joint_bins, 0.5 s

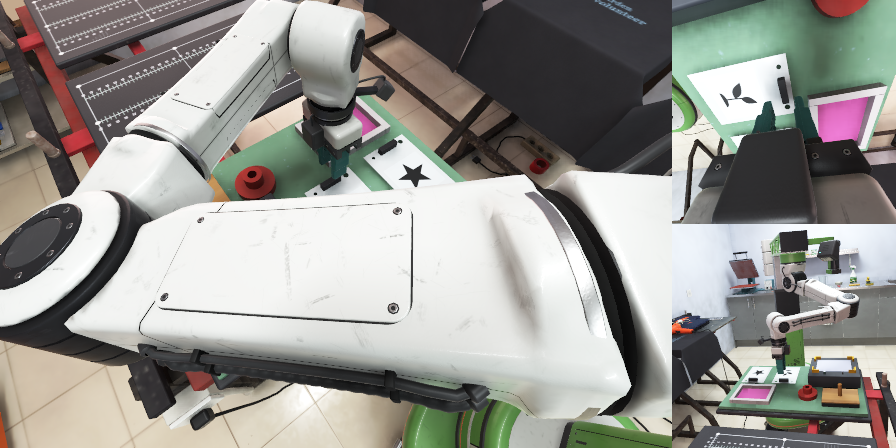R joints -36 75 99 112 -73 -88 -148, 679 -149 88, 0 0 -100, 94 -35 0, 30. Torso joints 438. Base. Head -56 63. Camera 477 142 538, 25 -38 -89, -83 -55 0

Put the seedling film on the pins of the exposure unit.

128 126 130 126 131 130 129 81 128 128 128 128 128 128
